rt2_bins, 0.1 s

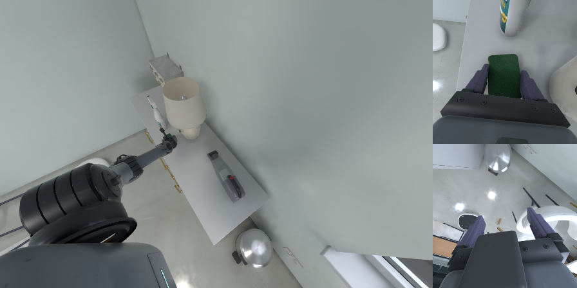R 290 -301 306, 0 0 -100, 65 -76 0, 94. L 288 777 79, 11 70 -71, 99 -16 0, 66. Base. Head 54 57. Camera 201 57 1006, 31 44 -84, 81 -58 0

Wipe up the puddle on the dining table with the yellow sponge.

0 128 128 128 128 128 128 0 128 128 128 128 128 128 139 128 128 128 128 128
